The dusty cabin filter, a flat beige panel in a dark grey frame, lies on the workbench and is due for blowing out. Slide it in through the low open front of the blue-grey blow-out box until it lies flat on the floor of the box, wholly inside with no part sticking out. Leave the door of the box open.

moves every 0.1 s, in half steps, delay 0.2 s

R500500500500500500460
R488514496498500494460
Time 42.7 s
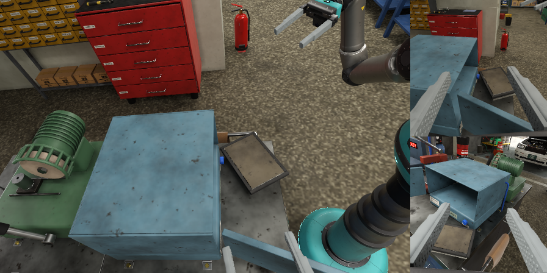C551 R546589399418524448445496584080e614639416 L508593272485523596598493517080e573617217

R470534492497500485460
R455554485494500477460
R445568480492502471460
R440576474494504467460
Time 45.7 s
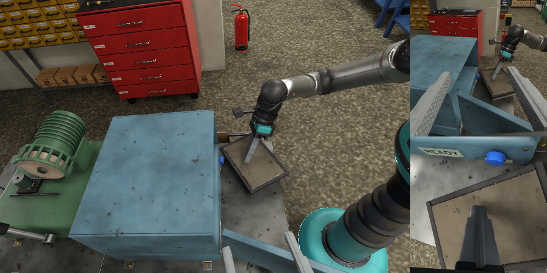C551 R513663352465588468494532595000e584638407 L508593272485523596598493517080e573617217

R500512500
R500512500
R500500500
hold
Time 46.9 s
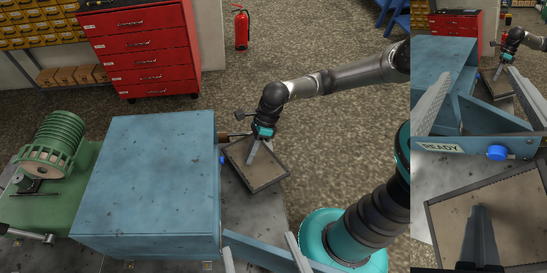C551 R515665351465588467493532594000e585639407 L508593272485523596598493517080e573617217

R554504477502490499500
R545500481499494498540
R534482493488498496540
R526462509478502496540
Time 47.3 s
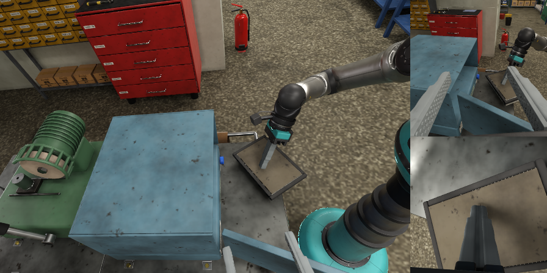C551 R526665346467588466487532594000e590640409 L508593272485523596598493517080e573617217

R525458522471504496540
R531468527466504497540
R536476531464504498540e593480535
R538482534464506498535e599484523
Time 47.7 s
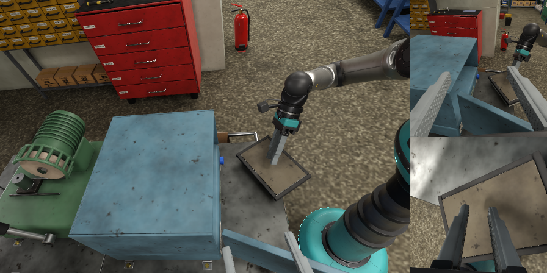C551 R532658348468581451489548587031e598637414 L508593272485523596598493517080e573617217

R537484535464506498500e597490510
R535486536466506500500
R535486536467506498500
R537484535466506497500
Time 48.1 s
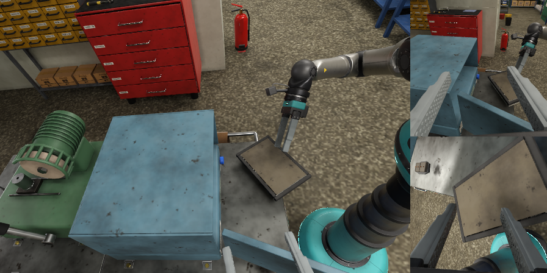C551 R540654355466566433492569572067e619634420 L508593272485523596598493517080e573617217

R532486532470504499500
R526490526477504499500
R515496514487502499500
hold
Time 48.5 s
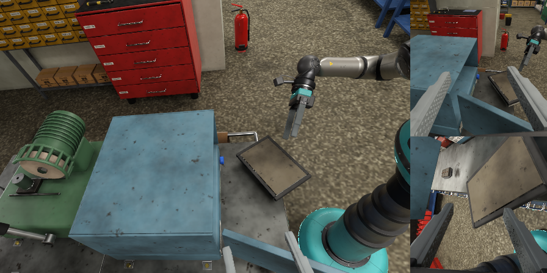C551 R548651363464549421495584554070e635636414 L508593272485523596598493517080e573617217

hold
hold
hold
R500514503492500499500
R500530507481500497500
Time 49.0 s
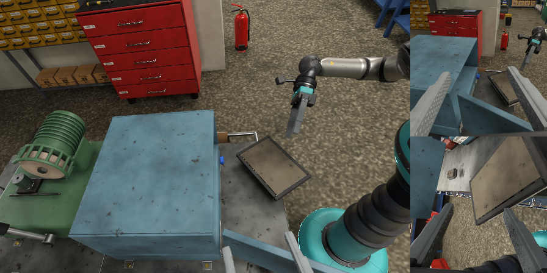C551 R549651364463546419495586551070e637636412 L508593272485523596598493517080e573617217

R501542509473500497500
R501548512469500497500
R499550513466500497500
R499550513468500496500
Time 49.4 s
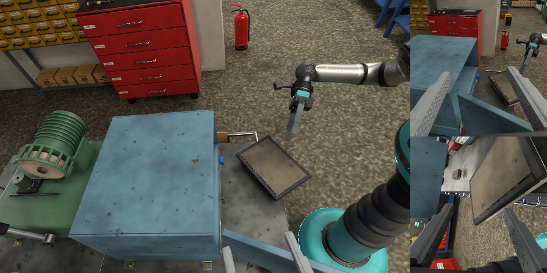C551 R549656365464536414497592540070e638640409 L508593272485523596598493517080e573617217

R499550513471500496500
R499544508472500498500
R492530489479500498500
R485514469488500496500
